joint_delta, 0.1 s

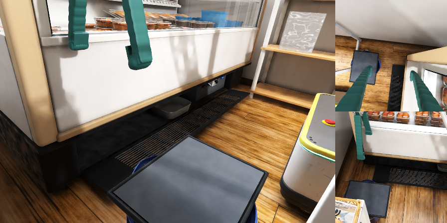R joints 45 42 87 0 51 -45, 729 -658 520, 0 0 -100, 0 -100 0, 190. Torso joints 107. Camera 1005 -271 616, -72 -53 -45, -62 78 8

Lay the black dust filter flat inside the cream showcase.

R500500500500500500460
